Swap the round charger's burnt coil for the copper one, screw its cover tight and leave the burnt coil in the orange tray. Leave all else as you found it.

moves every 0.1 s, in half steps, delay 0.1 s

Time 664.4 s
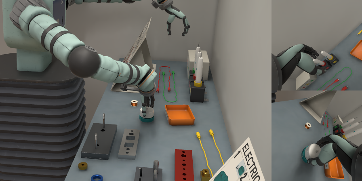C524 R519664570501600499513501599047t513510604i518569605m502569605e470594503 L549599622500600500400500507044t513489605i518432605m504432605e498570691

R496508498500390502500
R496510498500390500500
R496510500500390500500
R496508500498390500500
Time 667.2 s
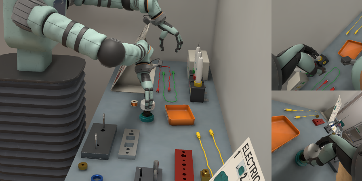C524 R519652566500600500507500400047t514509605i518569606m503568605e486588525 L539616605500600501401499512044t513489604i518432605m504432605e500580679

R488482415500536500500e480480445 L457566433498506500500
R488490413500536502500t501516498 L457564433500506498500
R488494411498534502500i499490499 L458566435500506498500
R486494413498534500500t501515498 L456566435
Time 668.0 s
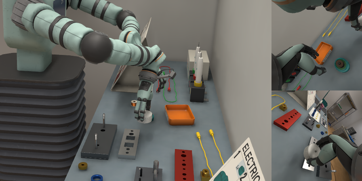C524 R514649528500600501454501411047t514509604i518569605m503568605e474580502 L522647575500600500402500520044t513489604i518432605m504432605e493598654

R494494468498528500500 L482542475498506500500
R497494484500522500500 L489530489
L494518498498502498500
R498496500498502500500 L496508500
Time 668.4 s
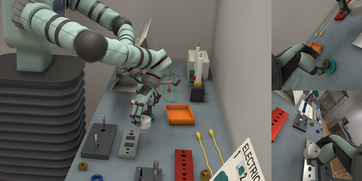C524 R514648521500600500438500422047t514509604i518569605m503568605e473579501 L519656570500600500403500523044t513489604i518432605m504432605e491602650

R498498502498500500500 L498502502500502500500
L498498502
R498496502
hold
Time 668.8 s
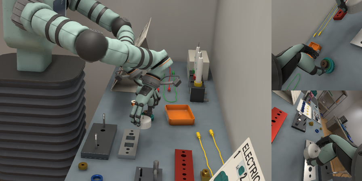C524 R514648521500600500438500422047t514509604i518569605m503568605e473579501 L519657570500600500403500524044t513489604i518432605m504432605e490602650

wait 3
R498496504 L498496504
L498498506
R498496504 L498498504
hold
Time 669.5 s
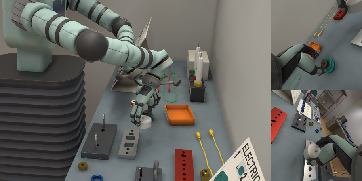C524 R514648522500600500438500422047t514509604i518569605m503568605e473579501 L519657570500600500403500524044t513489604i518432605m504432605e490602650

hold
L498496502
L498500502t500499500i500501500
Rt502515499 L500508502t500495500i500503500m500501500
L500518502t500498500i500502500m500502500
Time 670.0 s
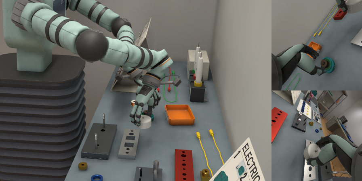C524 R514648522500600500438500422047t514509604i518569605m503568605e473579501 L519658570500600500403500524042t513488605i518433605m504433605e490602650

L500524502t500497500i500502500m500501500
L500524502t500493499i500505500m500503500
L500520502t500499500i500501500m500500501e498502494
L500514502t500496500i500503500m500502500
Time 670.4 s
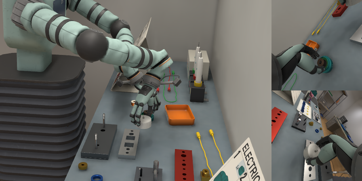C524 R514648522500600500438500422047t515509605i518569605m503568605e473579501 L519664570500600500403500524034t513482604i518437605m504435605e489604649

L500506502t499500500i500502500m500502500
Lt500496500i500505500m500505500
L496498502t500496500i500505500m500505500
Li500505500m500505500
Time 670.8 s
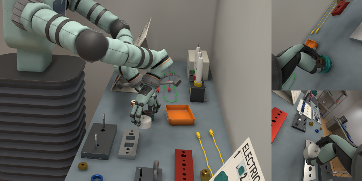C524 R514648522500600500438500422047t515509605i518569605m503568605e473579501 L519665570500600500403500524027t513480604i518441605m504439605e489604649

Lt500496500i500505500m500505500
Lt500501500i500500499m500505500
Li500499500m500505500
Lm500505500
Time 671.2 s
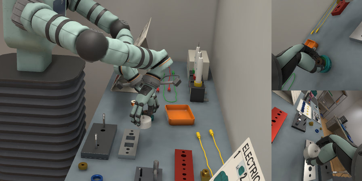C524 R514648522500600500438500422047t515509605i518569605m503568605e473579501 L519665570500600500403500524025t513480605i518442605m504444606e489605649

Rt500515498 L498492502t500495499i500503499m500501499
L498484502t501490498i500506499m500501499
L498474502
L498464504t500493498i500504499
